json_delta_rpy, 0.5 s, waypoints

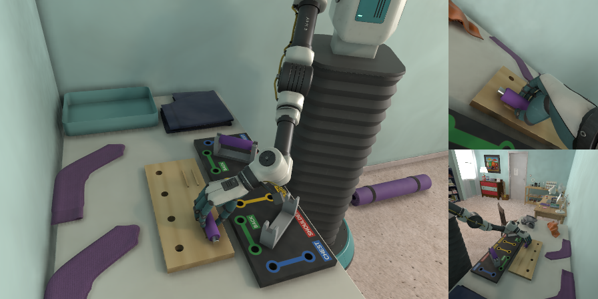R 599 -381 44, 15 -29 -95, 45 -83 32, 27, tips 15 25 124, 21 67 126, 4 67 125, -13 67 122, -28 63 109. Base. Camera 1179 -298 706, -81 -9 -59, -16 99 7

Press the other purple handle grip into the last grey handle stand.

{"arm": {"position": {"x": -2.2, "y": 8.8, "z": 53.7}, "rotation": {"roll": 0.2, "pitch": 0.1, "yaw": 5.4}, "grip": 0.13, "thumb": {"thumb_x": 0.7, "thumb_y": 17.6, "thumb_z": -4.8}, "index": {"index_x": -0.3, "index_y": -10.2, "index_z": -3.2}, "middle": {"middle_x": -0.4, "middle_y": -4.1, "middle_z": -2.0}, "ring": {"ring_x": 0.1, "ring_y": -2.6, "ring_z": -0.8}, "little": {"little_x": 0.0, "little_y": -0.1, "little_z": 0.0}}}
